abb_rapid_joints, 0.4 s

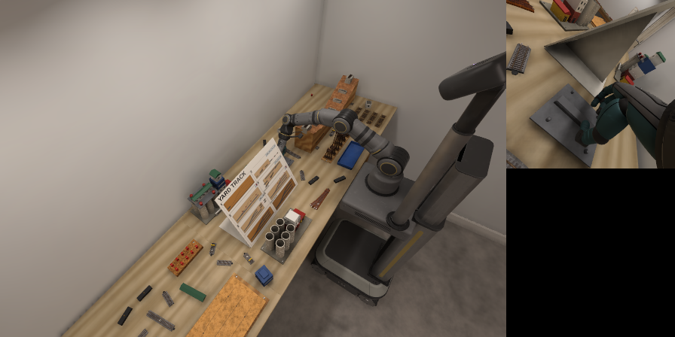R joints 1 58 -2 62 43 68 -111, 572 82 37, -1 0 -100, 2 100 0, 19, tips 13 17 90, 14 61 91, 5 37 62. Torso joints 572. Base. Camera 49 900 1091, 44 -48 -76, -80 -60 -8
MoveAbsJ [1.5,58.1,-2.3,62.3,42.9,68.1,-111.0], vmax, fine, tool0;
g_MoveTo 18.8;
Set_thumb [13.3,17.4,90.2];
Set_index [13.9,60.8,91.4];
Set_middle [5.0,36.7,62.4];
Set_torso [571.7];
Set_base [0.0,0.0,0.0];

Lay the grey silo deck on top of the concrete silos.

MoveAbsJ [1.8,61.7,-1.6,61.5,43.1,65.8,-112.8], vmax, fine, tool0;
g_MoveTo 18.9;
Set_thumb [13.3,17.8,89.7];
Set_index [13.9,61.1,91.9];
Set_middle [5.0,36.7,62.6];
Set_base [0.1,0.1,0.0];
